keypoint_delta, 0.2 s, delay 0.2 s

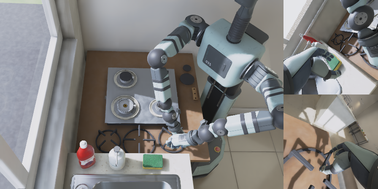R 293 1381 677, 1 100 0, 73 0 -69, 34, tips 13 7 105, 13 72 106, 5 37 57, -9 34 51. L 235 1198 570, 0 100 0, 99 0 -15, 43, tips 13 -11 104, 20 -67 105, 5 -67 105, -8 -34 56. Base. Camera 1429, 5 81 58, 100 -6 0

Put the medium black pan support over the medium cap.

R500490501511499489490500510t501526496i502475496m500500498r500501497 L500500500505500499496500500t500500500i500499500m500500500r499500500 B500500500
